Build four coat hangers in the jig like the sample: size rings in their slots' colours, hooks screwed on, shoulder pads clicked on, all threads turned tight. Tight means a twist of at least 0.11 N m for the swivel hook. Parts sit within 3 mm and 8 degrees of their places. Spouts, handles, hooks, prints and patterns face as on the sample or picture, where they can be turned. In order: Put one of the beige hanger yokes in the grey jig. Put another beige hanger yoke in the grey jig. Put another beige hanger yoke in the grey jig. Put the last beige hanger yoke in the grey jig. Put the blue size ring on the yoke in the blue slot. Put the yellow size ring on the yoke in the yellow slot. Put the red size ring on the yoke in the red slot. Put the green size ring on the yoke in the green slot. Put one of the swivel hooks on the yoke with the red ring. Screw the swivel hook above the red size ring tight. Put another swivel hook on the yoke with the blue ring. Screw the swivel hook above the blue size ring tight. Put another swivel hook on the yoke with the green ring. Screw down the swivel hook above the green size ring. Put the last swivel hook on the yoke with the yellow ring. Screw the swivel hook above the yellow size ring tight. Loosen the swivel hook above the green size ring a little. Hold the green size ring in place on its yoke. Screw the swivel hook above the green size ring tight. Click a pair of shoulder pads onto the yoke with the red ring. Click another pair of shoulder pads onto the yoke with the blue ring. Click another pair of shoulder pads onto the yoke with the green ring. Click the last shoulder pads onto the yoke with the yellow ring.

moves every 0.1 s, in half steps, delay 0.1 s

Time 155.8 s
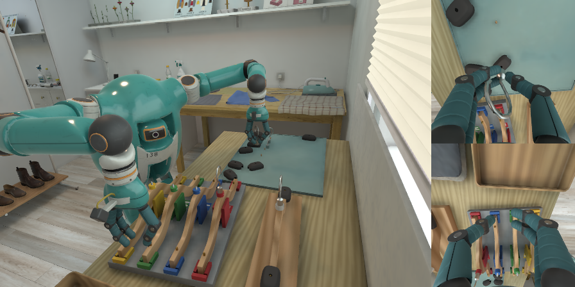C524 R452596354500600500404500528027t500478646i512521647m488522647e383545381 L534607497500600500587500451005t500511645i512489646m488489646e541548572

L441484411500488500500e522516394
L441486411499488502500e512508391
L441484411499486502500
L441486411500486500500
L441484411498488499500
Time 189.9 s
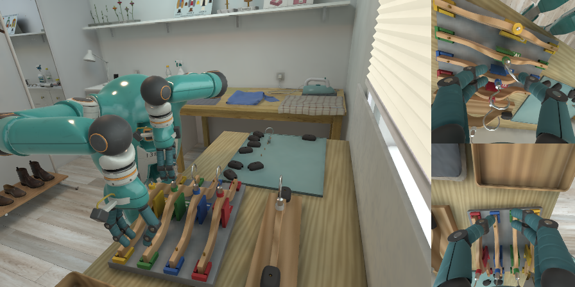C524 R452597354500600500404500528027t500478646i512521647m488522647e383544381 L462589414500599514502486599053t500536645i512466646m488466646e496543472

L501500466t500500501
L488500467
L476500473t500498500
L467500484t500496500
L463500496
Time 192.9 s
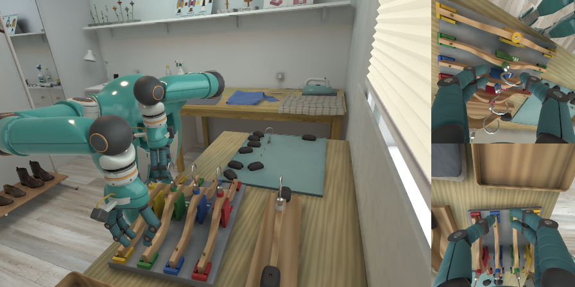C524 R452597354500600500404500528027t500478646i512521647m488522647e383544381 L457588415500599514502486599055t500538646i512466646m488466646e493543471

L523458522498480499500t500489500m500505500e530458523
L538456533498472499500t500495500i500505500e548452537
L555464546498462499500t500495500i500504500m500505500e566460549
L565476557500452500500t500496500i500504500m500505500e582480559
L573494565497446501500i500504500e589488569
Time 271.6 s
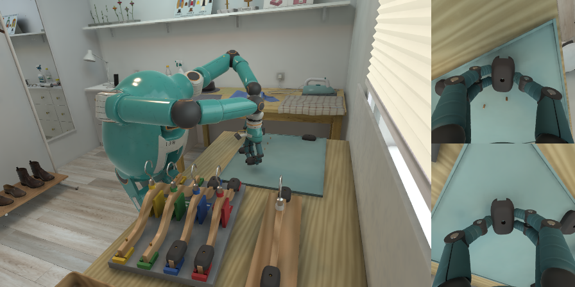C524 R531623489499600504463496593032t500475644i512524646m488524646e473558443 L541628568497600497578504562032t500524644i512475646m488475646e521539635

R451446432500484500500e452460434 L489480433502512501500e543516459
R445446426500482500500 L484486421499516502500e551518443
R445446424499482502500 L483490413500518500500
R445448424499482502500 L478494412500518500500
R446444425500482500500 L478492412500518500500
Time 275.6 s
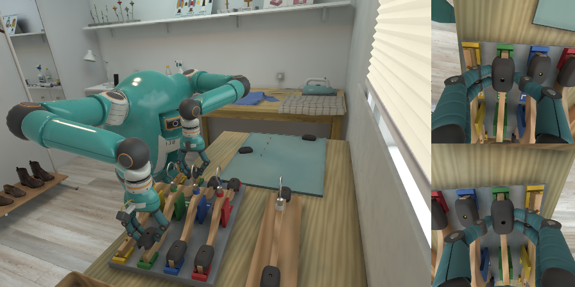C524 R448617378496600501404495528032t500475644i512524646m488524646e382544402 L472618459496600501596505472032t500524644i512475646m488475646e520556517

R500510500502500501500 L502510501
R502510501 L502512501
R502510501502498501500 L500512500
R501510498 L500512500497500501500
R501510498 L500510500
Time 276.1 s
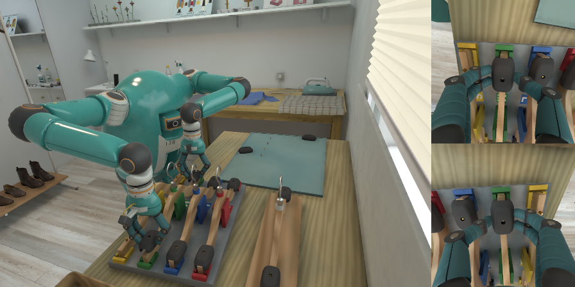C524 R449620378495600502404494527032t500475644i512524646m488524646e383545402 L472621459495600500596504471032t500524644i512475646m488475646e521558517

R500512500 L502510501
R500512500 L500510500
R500510500 L500512500
R500508500 L500510500
R500508500 L500508500
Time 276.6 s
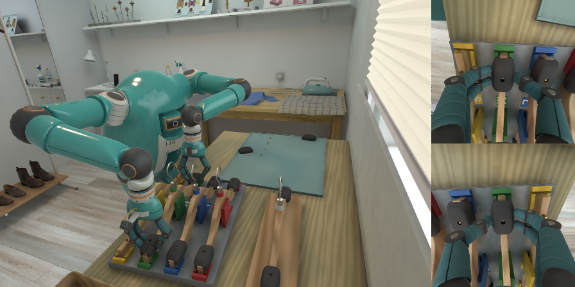C524 R449623378495600503404494527032t500475644i512524646m488524646e384547402 L472624459495600499596504471032t500524644i512475646m488475646e521559518

R500506500 L500506500
hold
hold
R500502500 L500502500
R500506500 L500508500
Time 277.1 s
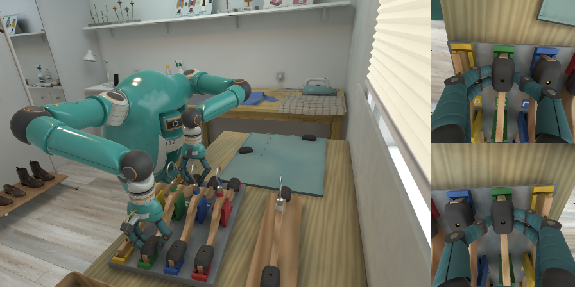C524 R449624378495600503404494527032t500475644i512524646m488524646e384547401 L472625459495600499596504471032t500524644i512475646m488475646e521560518

R499512502 L499512502t500464482i500532486
R499516502 L499518502
R499522502 L500522500
R499526502 L500528500t500463480i500530488m500531487
R499530502t500538480i500470488 L500530500
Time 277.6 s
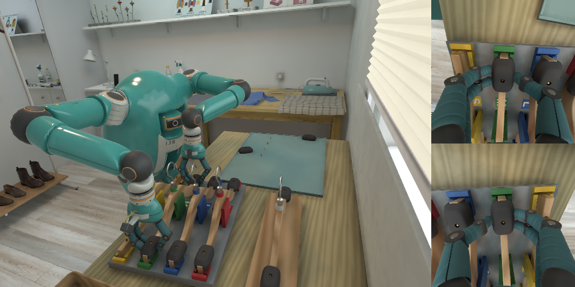C524 R449625378496600502404495527032t500475644i512524645m488524646e384547401 L472626459495600498596504471032t500524644i512475645m488476646e521560518

R497534501 L500532500
R497534501
L500532500
R497536501503500502500
hold
L500532500
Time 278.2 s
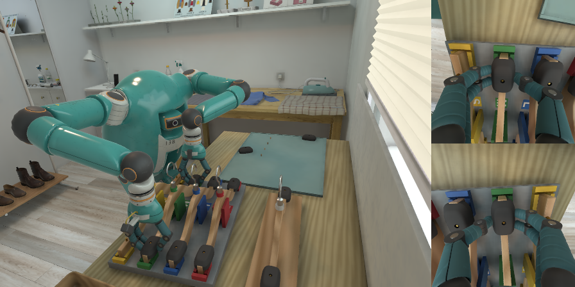C524 R449626378496600502404495527032t500476644i512525645m488525645e384548401 L472626459495600498596504471032t500524643i512475645m488476646e521561518

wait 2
R496518502502500501500t500520493i500484496m500483496 L500516500t500480493i500516496m500516496
R496504502t500499500i500499500m500499500 L500502500t500499500i500501500m500501500
R497500501t500499500i500501500m500501500 L500500500t500501500i500499500m500499500
Rt500499500i500503500m500503500 L500500500t500502500i500498500m500498500
R499498502t500499500i500503500m500503500 L500498500t500502500i500498500m500498500
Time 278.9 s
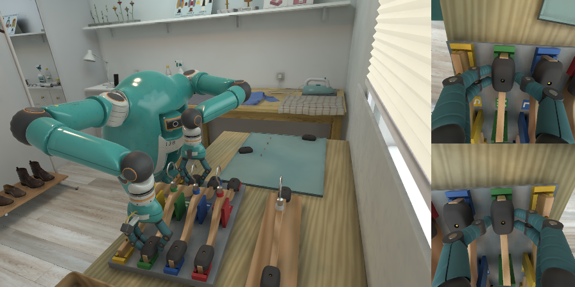C524 R449625378495600503404494527037t500473644i512526646m488526646e384547401 L472626459495600499596505471037t500527644i512473646m488473646e521561518

R499496502 L500498500
R500486500 L500494500
R501474503t500496500i500504500m500504500 L501488503i500499500m500498500
R504460512500502500500t500495500i500504500m500505500 L504480505t500502501i500498500
R512446522500506500500t500495501i500504501 L511476509500498500500t500506501i500495500m500495500
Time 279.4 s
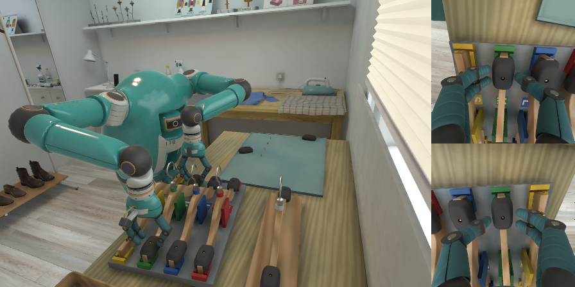C524 R449620379495600503404495528043t500470644i512530646m488530646e383546402 L472624459495600499596504471040t500528644i512472646m488471646e521559518

R518434535502508501500t500496501m500503501 L526476519502492501500t500506501i500495501
R523426546502510501500 L539478528502488501500m500496500
R527420553500510500500i500501500 L553486539500486500500
R529418559500512500500 L564494548500484500500
R529420562502512501500 L572500554502480501500
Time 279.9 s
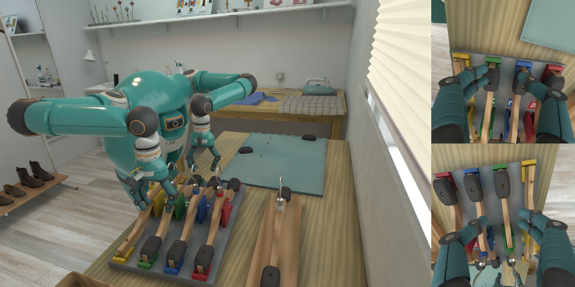C524 R454600391496600503407495536052t500465645i512534647m488534647e383542403 L482618467496600498598504480051t500534645i512467647m488466646e529556525

R530422560502512501500 L577504554502478501500
R531430563501514503500 L577506554500480500500
R533438567500516500500e542484498 L576504556501480498500
R536456573500516500500e543482499 L576504556503478499500
R539474580502516501500 L576506556502478501500
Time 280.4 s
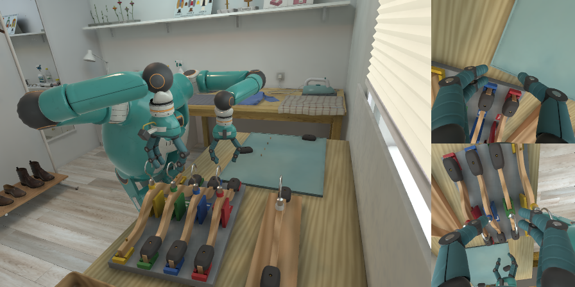C524 R463580408497600503412496548052t500465645i512534647m488534647e391538402 L503618482496600498600504500051t500534645i512466647m488466646e541556546

R541496584502518501500 L576506556500480500500
R543514588502518501500 L577506557501480498500
R542524589500518500500 L577504557503480499500
R542532589500520500500 L576504556502480501500
R543536592503520499500e573504509 L576506556500478500500
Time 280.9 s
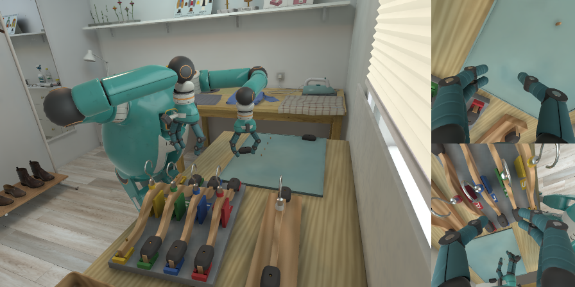C524 R475582432497600503422496562052t500465645i512534647m488534647e407537402 L524619498496600498598504520051t500534645i512466647m488466646e547555568

R543538592503520499500 L577506557500478500500e500490569
R544538590500520500500 L577504557503480499500
R544538590500520500500 L577502554501480498500
R543536592502520501500 L576506556500478500500
R543536592503520499500 L576506559500478500500
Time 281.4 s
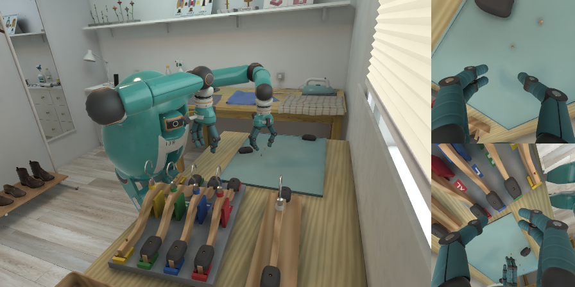C524 R487592458497600504435495576052t500465645i512534647m488534647e429539406 L545620513497600497592504539051t500534645i512466647m488466646e547553587

R544536590500520500500 L576504559502480501500
R544536590500518500500 L576504556503480499500
R544538590500518500500 L576504556501480498500
R544536590501520498500e574510562 L576504556500478500500
R544536590501520498500 L576504556500478500500
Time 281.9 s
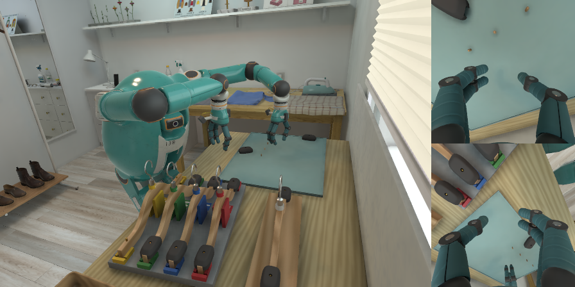C524 R500602483498600504450496586052t500465645i512534647m488534647e453543419 L566621529497600497582504557051t500534645i512466647m488466646e544553599

R542536589500520500500 L576504556501480498500e495494516
R544536590500518500500 L577504557501480498500
R543536592500518500500 L576504556500478500500
R543538592500520500500 L575506558502478501500
R544536590501520498500 L575504558501480498500
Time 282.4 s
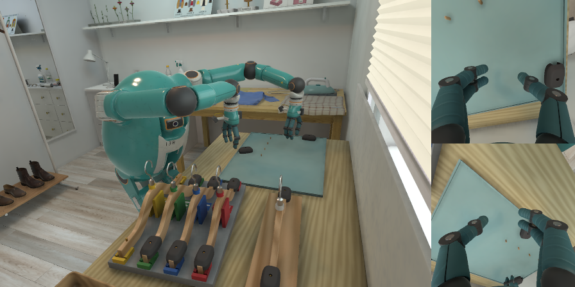C524 R512612508498600503467496594052t500465645i512534647m488534647e471548441 L587622544497600497569505573051t500534645i512466647m488466646e543553604

R544536590501518498500 L574504555501480498500
R542534589500518500500 L571504553500480500500
R537532579500516500500 L561504546500482500500
R531526566501514498500 L550504537501486498500
R521518545501510498500 L534502524503492499500
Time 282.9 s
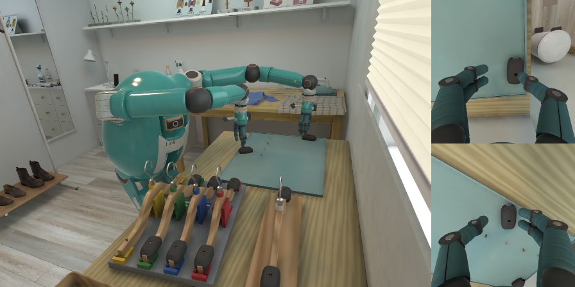C524 R523622532499600503483496598052t500465645i512534647m488534647e481554466 L606623558497600496554505584051t500534645i512466647m488466646e544556600

R513512528501506498500 L519500515503494499500
R507506512 L508500505
L503500502
R500500500500500500500
hold
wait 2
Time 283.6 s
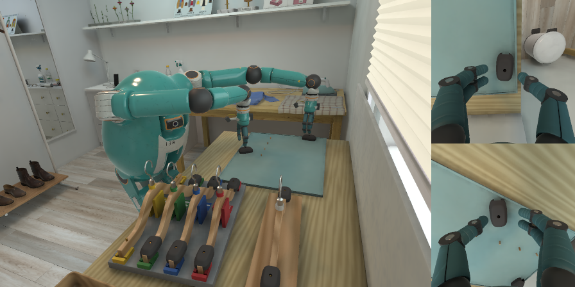C524 R526624537500600504487496599052t500465645i512534647m488534647e482556475 L610623561498600497551504586051t500534645i512466647m488466646e545557596

hold
R501500498t500503500i500497500m500497500 L503510499t500497500i500503500m500502500
R505500496t500515497i500489498m500488498 L504522500498500499500t500486497i500511498m500511498
R509504494t500505499i500496499m500495499 L504536500t500495500i500504500m500504500
R509506494t500498501i500501500m500501500 L504542500t500485496i500513497m500513498
R507510493i500504501m500504501 L503536499t500506502i500496501m500496501
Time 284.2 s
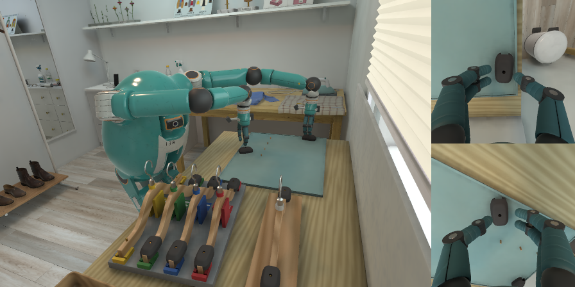C524 R527624536500600504487496599036t500474644i512527645m488527646e482557474 L611628561498600496551504586036t500526644i512473646m488473645e546560596

R507514493 L501522498m500495501
R505518496 L498510496t500511502
R501522498 L495504492t500505501
R500524500 L492500487
R500522500 L489500484
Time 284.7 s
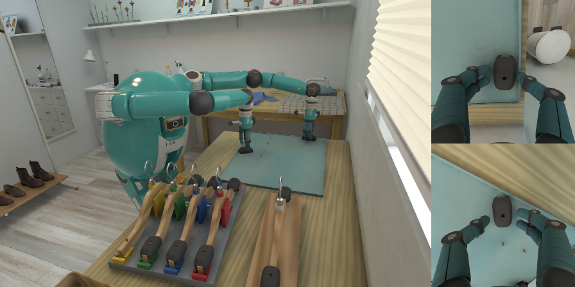C524 R528628535500600504487496599046t500468646i512531646m488531647e482559475 L611633560498600496551504586046t500532645i512470647m488469646e546562594

R500518500 L491500485t500499500
R500516500 L497500491
R500512500 L500502500
R500508500 L502504504
R500504500
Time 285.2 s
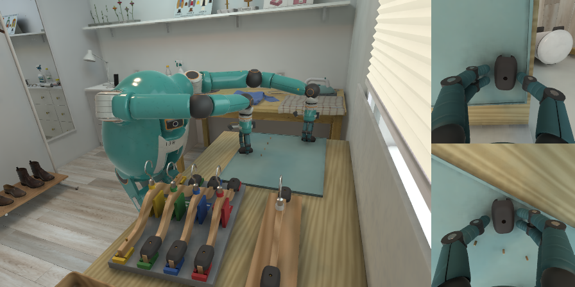C524 R528633535500600504487496599046t500468646i512531646m488531647e482562475 L609634558498600496551504586046t500532646i512469647m488469646e546562595

R500502500t500505500i500496500m500496500 Lt500495500i500504500m500504500
R500502500i500495500m500495500 L499502502i500505500
R500504500t500505500m500495500 L501506503t500494500i500505500m500505500
Rt500506500i500495500m500495500 Lt500494500i500505500m500504500
Ri500496500m500495500 Lt500499500i500501500m500504500
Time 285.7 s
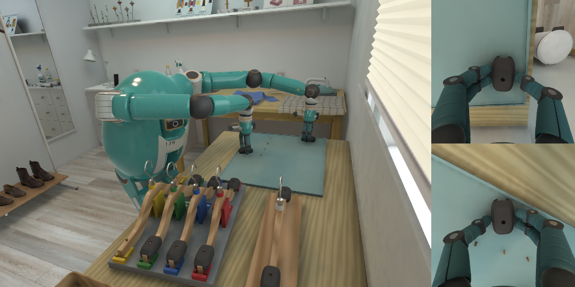C524 R528634534500600504487496599038t500471646i512527646m488527647e482562475 L610634558498600496551504586038t500528646i512473647m488473646e546563595

R499504502502500501500t500502500i500500501m500499500 Lt500492498i500506499m500505499
Rt500516494i500489497m500488496 Lt500477491i500518494m500516495
R499504502t500531486i500477491m500477491 Lt500463482i500529489m500527490
Rt500540478i500469486m500469486 Lt500461478i500531486m500530487
Rt500538479i500470487m500469487 Lt500461479i500532487m500531488
Rt500538479i500469487m500469487 Lt500462479m500531487
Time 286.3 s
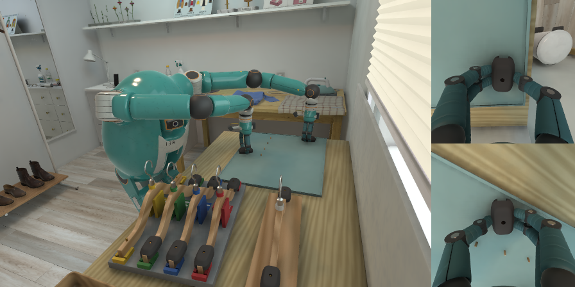C524 R528634534500600504487496599033t500475645i512525646m488524646e482562475 L610635558498600497551504586032t500524645i512475646m488475646e546563594

Rt500538480m500468487
R500494500 L500496500
R500484500 L500488500
R499472494 L497476498
R493462486500498500500 L492470495500502500500
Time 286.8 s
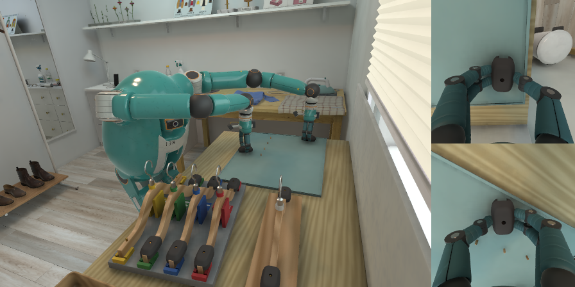C524 R528632535500600504487496599032t500475645i512525646m488524646e482562475 L610633558498600496551504586032t500524645i512475646m488475646e546562595

R483454468500492500500 L480468487500506500500
R475450450500490500500 L465468477500508500500
R465454432500486500500 L448474466500512500500
R457458420500482500500 L432484458499516502500
R453460415500482500500 L423490453499520502500e492480523
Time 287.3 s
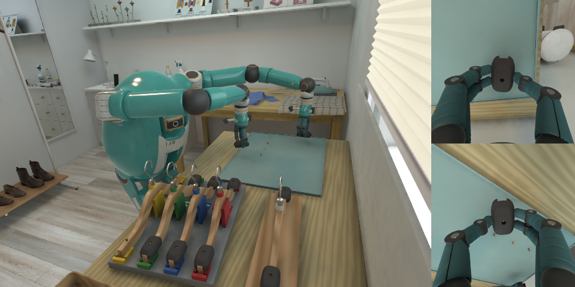C524 R521619522500600504478496597032t500475645i512525646m488524646e480554461 L600625552498600497558504581032t500524645i512475646m488475646e544557600

R451460414499482502500 L420492451500520500500e495482516
R449460412499482502500 L420494451500520500500e495488511
R452460412500482500500 L420494451499520502500e498490503
R451462414499482502500 L420492451499520502500
R449462412499482502500 L418494450499520502500
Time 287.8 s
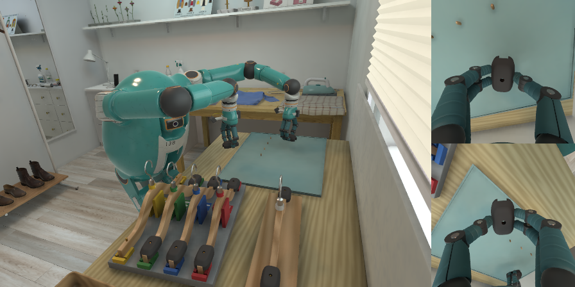C524 R508608498499600504461496592032t500475645i512525646m488524646e468547435 L578623539498600497573504569032t500524645i512475646m488475646e543552605

R449462412500480500500 L419494448499520502500
R451460414500480500500 L418494450499518502500
R450460415499482502500 L418494450500518500500
R450460415499482502500 L418494450502520501500
R447462416499482502500e413480451 L418492450501520503500
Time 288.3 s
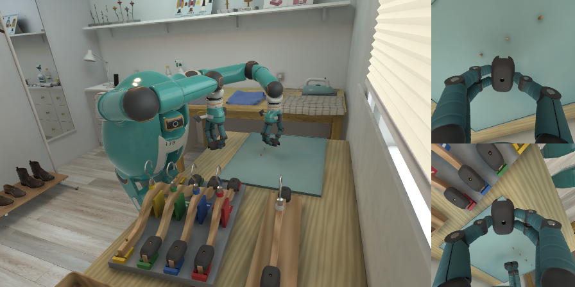C524 R493597474498600504445496584032t500475645i512525646m488524646e448542416 L555621525497600498584504554032t500524645i512475646m488475646e544552600

R447462416499482502500e408476457 L418492450499520502500
R447460416500482500500e409484465 L418494450500520500500
R447462416500482500500e407488471 L418496450500520500500
R447462416499482502500 L417494448499520502500
R447460416497480501500 L417492448499520502500
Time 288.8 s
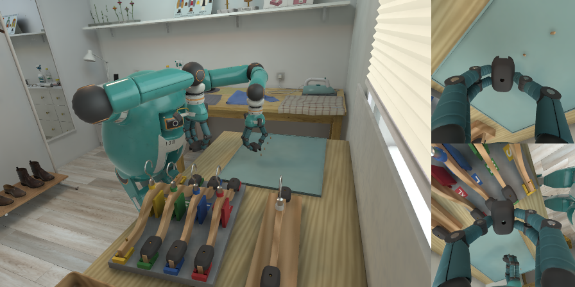C524 R478586450498600504432496573032t500475645i512525646m488524646e423537405 L532619511497600498593504537032t500524645i512475646m488475646e547553587

R447462416497480501500 L416496450499520502500
R446462418500482500500 L418492450499520502500e497498420
R444470416500482500500 L418492450500520500500
R444478416499482502500 L417494451500520500500
R445490419497482501500 L418492450499520502500
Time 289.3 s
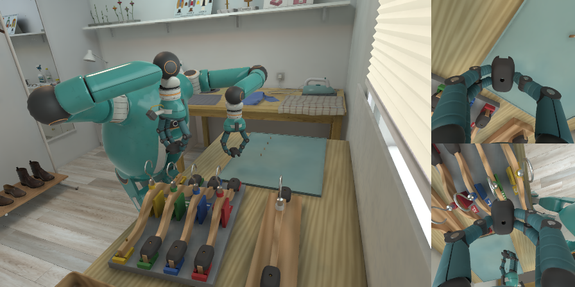C524 R463577427497600503420496559032t500475645i512525646m488524646e398535402 L509618498496600499598504518032t500524645i512475646m488475646e547554566

R447506423498482499500 L418494450499520502500
R450526427500482500500 L418494450500520500500
R454544432500484500500 L419494452500520500500
R455560437497486501500 L419494452500518500500
R458572444497486501500 L420494451499518502500t500463480i500533486
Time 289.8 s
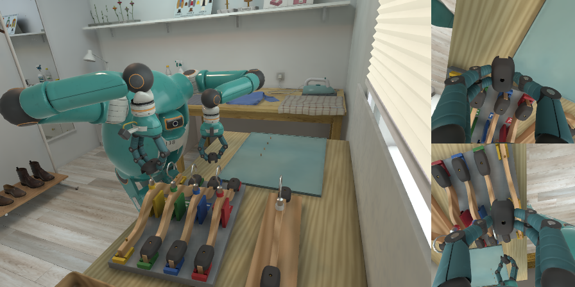C524 R449583407496600503411496546032t500475645i512525646m488524646e378536405 L487616484496600500600504499032t500524645i512475646m488475646e539554542

R459578445500486500500 L420494451499520502500
R460580443500488500500 L419498452500520500500
R458580444498488499500 L421502453500520500500
R458578447498488499500 L424506456500518500500
R464568453500488500500 L437508461497516501500
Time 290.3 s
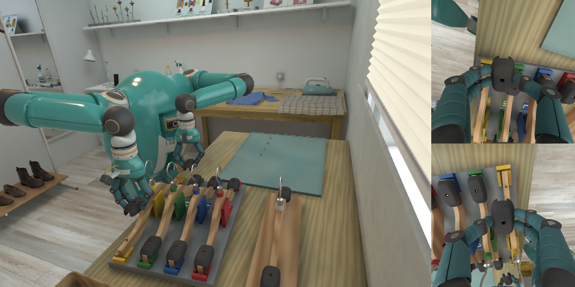C524 R437605391496600502406495535032t500475645i512525646m488524646e368536409 L465616471496600501598505481032t500524645i512475646m488475646e525554521

R471556460500490500500 L450510470497512501500
R480540473498494499500 L466508478500508500500
R486524484498496499500 L478504486500506500500
R494510491t500537481i500468486m500468486 L489502495
hold
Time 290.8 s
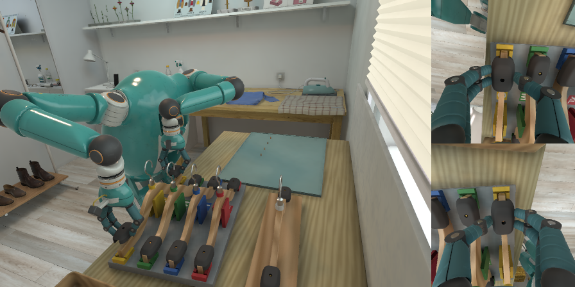C524 R431617383496600501404496528032t500475645i512525646m488524646e367537410 L454618464496600501596504472032t500524645i512475646m488475646e514556512

hold
hold
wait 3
R500502500 L501502498
R502506501502500501500 L501506498
R502510501 L500508500
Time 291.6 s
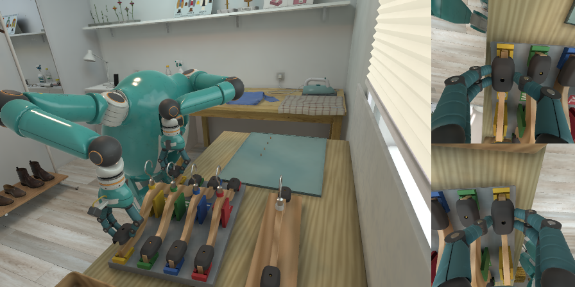C524 R431617383496600501404496528032t500475645i512525646m488524646e367537409 L454618464496600501596504472032t500524645i512475646m488475646e514556512

R500510500502498501500 L500510500497500501500
R499510502501498503500 L500510500
R499510502502500504500 L502510501
R500510500 L502512501
R500512500 L500512500
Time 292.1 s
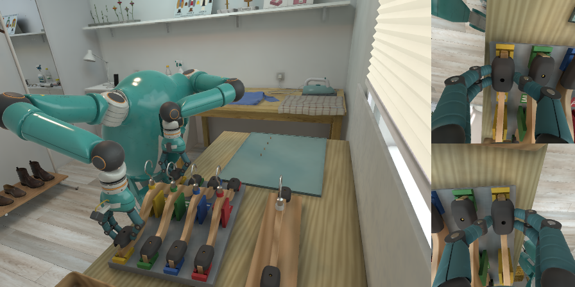C524 R431620383494600503404493527032t500475645i512525646m488524646e368539408 L454621464495600500596504472032t500524645i512475646m488475646e514557512

R500512500500498500500 L500510500499502502500
R500510500 L500510500
R500510500 L500512500
R500510500 L500512500
R500510500 L500510500
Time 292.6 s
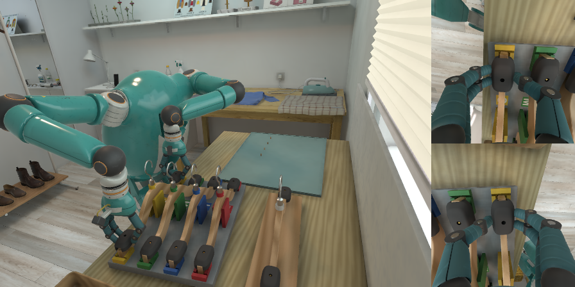C524 R431623383493600503404493526032t500475645i512525646m488524646e369540408 L454624464495600500596505471032t500524645i512475646m488475646e514559512

R502508501 L500508500
R502506501 L500506500
R500504500 L500504500
hold
hold
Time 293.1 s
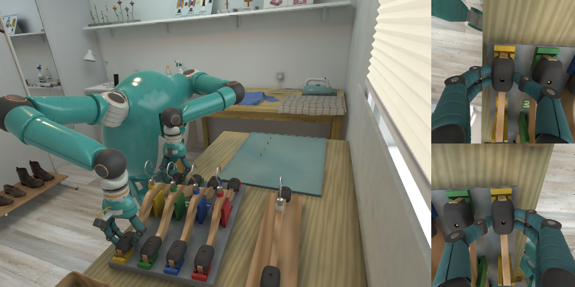C524 R431625383493600503404493526032t500475645i512525646m488524646e370540407 L454626464495600499596505471032t500524645i512475646m488475646e514560512

hold
R500506500 L500506500
R500512500 L500512500
R497518501 L500518500
R497522501 L500522500
R497528501t500538480i500470488m500469487 L498526499t500462479i500532487
R497530501 L498528499
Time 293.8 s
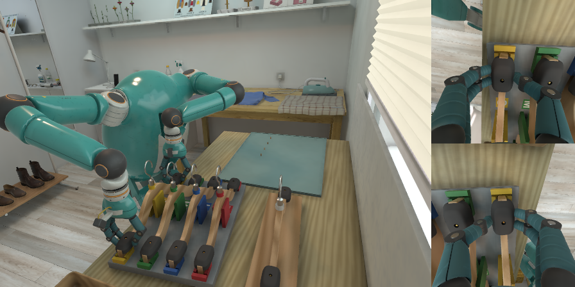C524 R431625383494600502404494526032t500475644i512525646m488524646e370540407 L454626464495600499596505471032t500524644i512475646m488475646e514561512

R497530501 L498530499
R497532501
R496532502 L498530499
R496534502
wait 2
R496516502 L498514499501500498500
R496500502502500501500t500529487i500476492m500475492 L498500499t500470487i500524492m500523492
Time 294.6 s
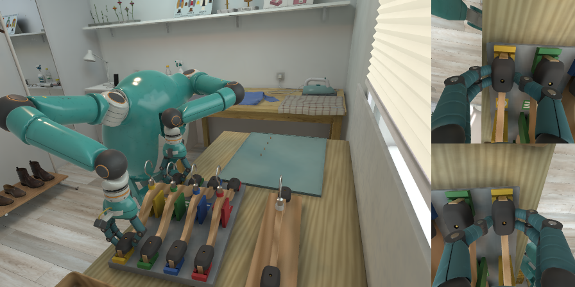C524 R431626383494600502404493526032t500476644i512525646m488525646e370541407 L454626464495600499596505471032t500524644i512475646m488475645e514561512

R496498502t500511497i500491498m500491498 L498496499t500489497i500509498m500508498
R496498502t500499500i500501500m500501500 Lt500501500i500499500m500499500
R497496501503500499500t500499500i500502500m500502500 L498494499t500502500i500498500m500498500
R499492502t500499499i500503500m500503500 L500492500t500502500i500497500m500497500
R499484502t500499499i500503500m500503500 L500482500t500501500
